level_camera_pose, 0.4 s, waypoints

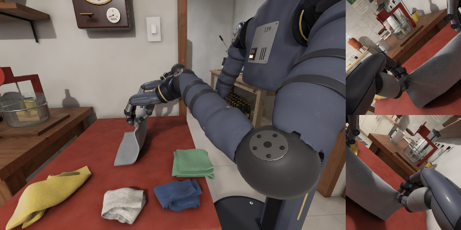R -136 208 700, -37 93 -9, -90 -38 -23, 0, tips 18 44 122, 22 59 126, 4 55 124, -13 52 122, -28 53 109. L -131 209 515, -37 93 8, 91 38 -19, 2, tips 17 -42 122, 22 -60 126, 4 -59 125, -13 -53 122, -28 -54 110. Base. Camera 1161, -1 35 94, 100 3 0
R466552425463593491410462477000t500500500i500500500m500500500r500500500l500500500 L467552379463593508591538481002t500500500i500500500m500500500r500500500l500500500 B500500500

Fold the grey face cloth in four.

R474559425464593491410463477000t500514494i499486495m501498498 L475559379463593508591537481000t501487495i499512496m500506497
